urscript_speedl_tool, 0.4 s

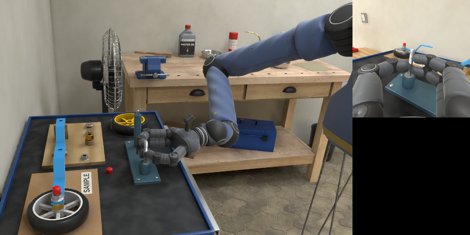R -62 460 813, -79 -3 -62, -61 -7 79, 4, tips 0 -15 158, 15 12 159, -15 11 160. Camera 531, 2 40 92, 100 -5 0

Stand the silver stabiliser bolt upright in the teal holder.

speedl(in_tool([0.009, 0.000, -0.002, 0.02, 0.00, 0.00]), a=5)
rq_move(234)
set_thumb([0.000, -0.020, 0.002])
set_index([0.000, 0.017, 0.001])
set_middle([0.000, 0.020, 0.001])
